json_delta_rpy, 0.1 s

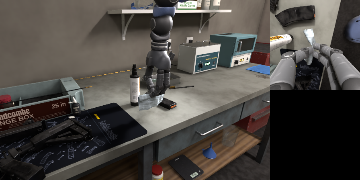R 848 -225 127, 7 -2 -100, -92 37 -8, 0, tips 0 -16 176, 15 2 176, -15 1 178. Camera 539 364 419, 52 -76 -39, -83 -56 -1

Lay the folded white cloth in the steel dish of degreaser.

{"arm": {"position": {"x": -4.3, "y": -22.6, "z": 0.8}, "rotation": {"roll": -0.1, "pitch": -0.6, "yaw": -0.6}}}
